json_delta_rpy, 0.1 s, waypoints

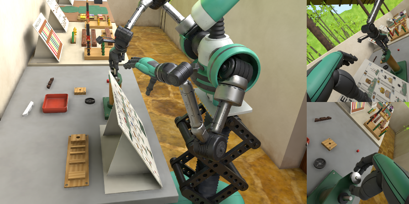R 472 -161 1011, -1 1 -100, 17 -99 -1, 35, tips 15 20 124, 24 71 125, 6 70 125, -10 42 57, -22 41 52. L 409 207 1117, 31 -52 -80, -41 68 -60, 96, tips 15 12 123, 21 -106 124, 4 -106 125, -13 -107 122, -28 -104 102. Base. Camera 578 1174 1536, -20 -87 -46, -98 19 7

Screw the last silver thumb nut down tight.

{"right": {"position": {"x": 1.1, "y": 0.6, "z": 0.6}, "rotation": {"roll": 0.4, "pitch": -0.9, "yaw": 52.1}, "grip": 0.37, "thumb": {"thumb_x": 0.0, "thumb_y": 1.0, "thumb_z": 0.0}, "index": {"index_x": -0.1, "index_y": 0.8, "index_z": 0.0}, "middle": {"middle_x": 0.0, "middle_y": 1.5, "middle_z": 0.0}, "ring": {"ring_x": 0.0, "ring_y": -2.0, "ring_z": 7.0}, "little": {"little_x": 0.6, "little_y": -1.9, "little_z": 6.3}}, "left": {"position": {"x": 0.5, "y": -1.3, "z": 0.7}, "rotation": {"roll": 0.1, "pitch": 0.0, "yaw": 0.0}}, "base": {"forward": -0.2, "left": 0.2, "turn_left": 0.0}}
